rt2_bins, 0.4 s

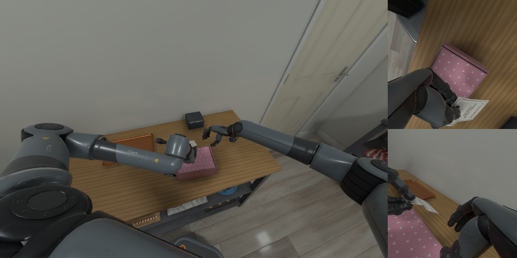R 587 84 148, -19 37 -91, 53 82 22, 40, tips 17 19 123, 26 75 125, 6 75 125, -15 75 121. L 495 165 170, 90 5 -43, 41 19 89, 0, tips 17 -38 123, 24 -51 123, 6 -51 125, -13 -47 121. Base. Head 18 45. Camera 127 25 697, 67 21 -71, 30 -95 0

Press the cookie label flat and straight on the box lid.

0 123 139 127 128 128 128 150 128 128 128 128 128 128 128 128 128 128 128 128 105 104 112 130 128 125 255 128 128 128 128 128 128 128 128 128 128 128 128 128 128 128 128 128
